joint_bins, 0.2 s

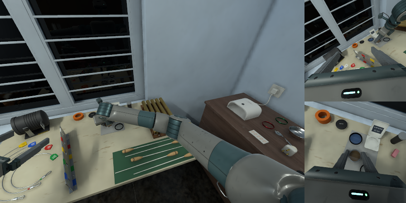R joints 61 6 -69 80 -151 80 56, 761 72 20, 57 10 -82, 17 -98 0, 53. L joints 33 86 -49 138 12 -34 -121, 577 346 201, 88 -31 -37, -40 -89 -21, 128. Torso joints 710. Camera 137 -24 610, 76 -25 -60, -31 -95 0

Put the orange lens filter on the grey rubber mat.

128 128 128 128 128 128 128 94 128 128 128 128 128 128 128 255 128
